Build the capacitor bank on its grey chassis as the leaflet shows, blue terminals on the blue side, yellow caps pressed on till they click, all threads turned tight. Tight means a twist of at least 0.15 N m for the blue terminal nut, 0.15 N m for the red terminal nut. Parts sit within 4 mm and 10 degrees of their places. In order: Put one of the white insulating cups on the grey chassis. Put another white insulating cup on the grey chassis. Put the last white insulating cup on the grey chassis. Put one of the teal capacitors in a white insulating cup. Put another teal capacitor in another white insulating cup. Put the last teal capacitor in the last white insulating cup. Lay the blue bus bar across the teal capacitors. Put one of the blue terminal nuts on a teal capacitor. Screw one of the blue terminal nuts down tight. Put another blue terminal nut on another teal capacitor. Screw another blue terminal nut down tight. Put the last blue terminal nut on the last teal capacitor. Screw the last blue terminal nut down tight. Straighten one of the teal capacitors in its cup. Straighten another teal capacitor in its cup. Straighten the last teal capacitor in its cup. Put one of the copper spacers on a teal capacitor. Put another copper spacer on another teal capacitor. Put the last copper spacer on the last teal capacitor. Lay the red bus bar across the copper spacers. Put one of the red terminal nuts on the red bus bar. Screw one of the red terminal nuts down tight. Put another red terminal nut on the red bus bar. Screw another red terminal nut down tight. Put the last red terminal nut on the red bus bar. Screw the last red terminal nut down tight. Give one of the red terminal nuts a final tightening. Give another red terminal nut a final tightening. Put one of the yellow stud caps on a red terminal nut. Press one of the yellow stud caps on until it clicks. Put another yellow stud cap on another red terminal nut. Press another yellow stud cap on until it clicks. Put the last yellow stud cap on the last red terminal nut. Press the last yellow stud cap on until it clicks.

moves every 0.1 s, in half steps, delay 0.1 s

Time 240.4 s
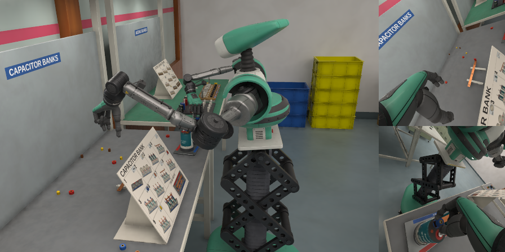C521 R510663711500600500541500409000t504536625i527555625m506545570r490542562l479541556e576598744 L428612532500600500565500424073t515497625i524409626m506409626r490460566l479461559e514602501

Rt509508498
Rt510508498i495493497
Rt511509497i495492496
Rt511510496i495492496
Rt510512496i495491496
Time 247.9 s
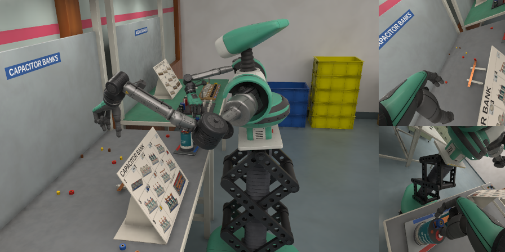C521 R510663711500600500541500409004t503533625i530560626m506545570r490542562l479541556e576598744 L428612532500600500565500424073t515497625i524409626m506409626r490460566l479461559e514602501

Rt508512498i493488496
Rt509507499i495492498
Rt510507499i496493498
Rt510508498i496493497
Rt510509497i495493496
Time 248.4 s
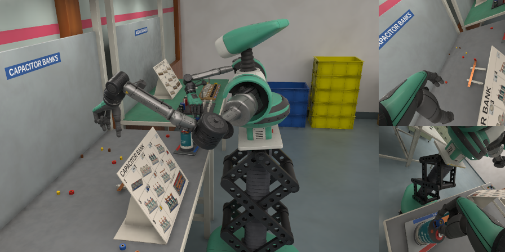C521 R510663711500600500542500409001t506534625i525556626m506545570r490542562l479541556e576598744 L428612532500600500565500424073t515497625i524409626m506409626r490460566l479461559e514602501

Rt510510497i495492496
Rt510511496i495491496
Rt509512496i495490496
Rt508513495
hold
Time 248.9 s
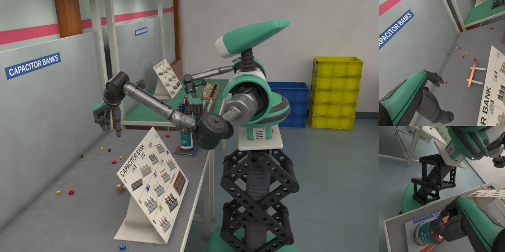C521 R510663711500600500542500409006t515531625i517560626m506545570r490542562l479541556e576598744 L428612532500600500565500424073t515497625i524409626m506409626r490460566l479461559e514602501

Rt501498499i499503500
Rt499494500i499506500
Ri500505500
Rt494497500i505502500
Rt488501500i510498500
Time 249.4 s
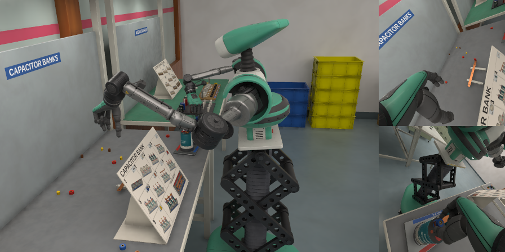C521 R510663711500600500542500409013t515527624i517566626m506545570r490542562l479541556e576598744 L428612532500600500565500424073t515497625i524409626m506409626r490460566l479461559e514602501

Rt485505500i513495500
Rt489507500i510493500
Rt497509500i503492499
Rt504511499i496489498
Rt508513498i493488497
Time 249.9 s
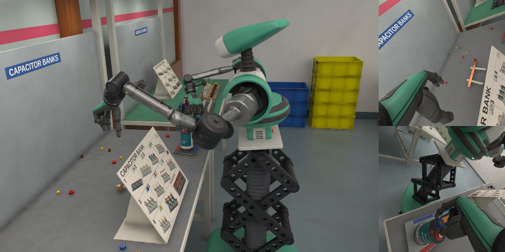C521 R510663711500600500541500409002t503534625i529557625m506545570r490542562l479541556e576598744 L428612532500600500565500424073t515497625i524409626m506409626r490460566l479461559e514602501

Rt510508499i495492498
hold
Rt510508498i496493497
Rt510509497i495493496
Rt510509497i494493496
